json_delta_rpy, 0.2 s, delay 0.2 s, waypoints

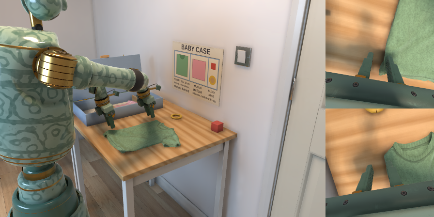R 591 56 50, 29 -1 -96, -1 -100 1, 30. L 359 61 50, 24 -1 -97, -2 -100 1, 30. Base. Camera -121 -1056 592, 54 76 -36, 81 -58 0

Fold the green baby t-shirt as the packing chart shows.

{"right": {"position": {"x": -1.0, "y": -6.2, "z": 22.6}, "rotation": {"roll": -1.1, "pitch": -0.1, "yaw": 0.0}}, "left": {"position": {"x": -0.5, "y": -5.3, "z": 22.3}, "rotation": {"roll": -1.3, "pitch": 0.0, "yaw": -0.5}}, "base": {"forward": 0.1, "left": 0.2, "turn_left": 0.0}}
